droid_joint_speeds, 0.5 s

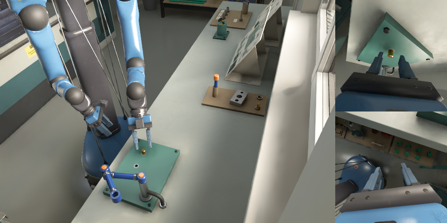R joints 2 -16 129 21 -95 124, 391 -146 9, 30 35 -89, 84 -53 8, 54. L joints -30 24 87 0 -74 0, 620 -95 57, 52 -30 -80, 50 86 1, 44. Torso joints 600. Base. Camera 1277 -403 886, -61 41 -67, 60 79 -6

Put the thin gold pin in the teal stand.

[0.00, 0.00, 0.00, 0.00, 0.00, 0.00, 0.43, 0.27, 0.18, 0.17, 0.00, -0.63, 0.01, 0.58, 0.000, 0.000, 0.000, 0.000]
